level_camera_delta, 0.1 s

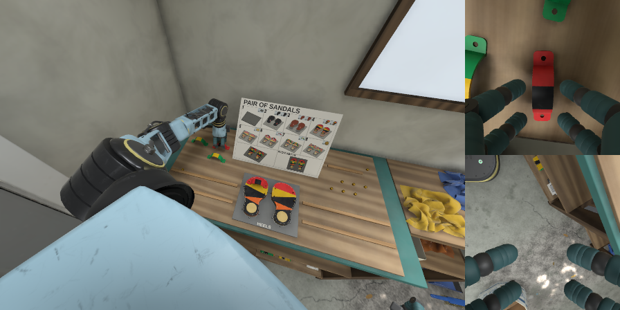R 426 603 -95, 13 98 13, 71 -18 68, 38, tips 19 -27 111, 19 27 111, -19 27 111, -19 -26 111. L -62 663 577, 1 100 -1, 13 1 99, 31, tips 18 24 131, 19 -23 131, -19 -23 131, -19 23 131. Base. Head 46 53. Camera 1564, 0 80 60, 100 0 0

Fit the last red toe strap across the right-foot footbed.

R500500500500500500500t500501500i500501501m500500500r500500500 L500514500500501500499i500500500m500500500r500500500 B500500500
